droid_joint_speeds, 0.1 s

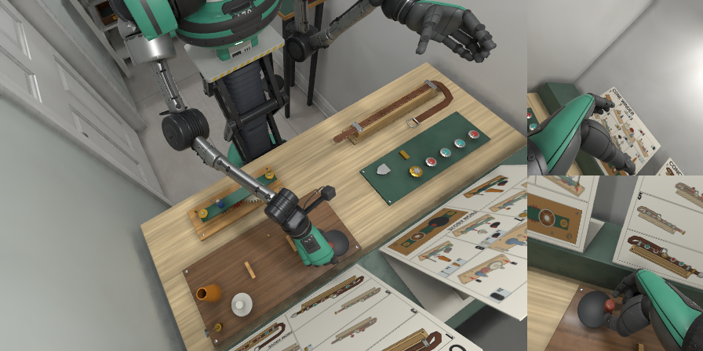R joints 40 12 -30 63 26 -53 35, 647 -100 55, 5 35 -93, 99 -13 0, 20, tips 15 22 124, 15 71 125, 6 43 75, -10 40 66, -22 39 59. L joints 2 -1 16 140 19 -55 74, 486 260 392, 80 -60 -5, -60 -80 -2, 96, tips 15 12 123, 21 -106 124, 4 -106 125, -13 -107 122, -28 -104 102. Torso joints 400. Base. Camera 684 -247 770, -40 14 -91, 51 86 -9

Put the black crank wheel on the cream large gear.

[0.00, -0.02, -0.01, -0.06, -0.01, 0.05, -0.01, 0.87, 0.000, 0.015, 0.000, 0.000, -0.015, 0.000, 0.000, 0.000, 0.000, 0.000, 0.000, 0.000, 0.000, 0.000, 0.000, 0.00, 0.00, -0.01, 0.00, -0.01, 0.00, 0.00, 0.00, 0.000, 0.000, 0.000, 0.000, 0.000, 0.000, 0.000, 0.000, 0.000, 0.000, 0.000, 0.000, 0.000, 0.000, 0.000, 0.001, 0.000, 0.000, 0.00]
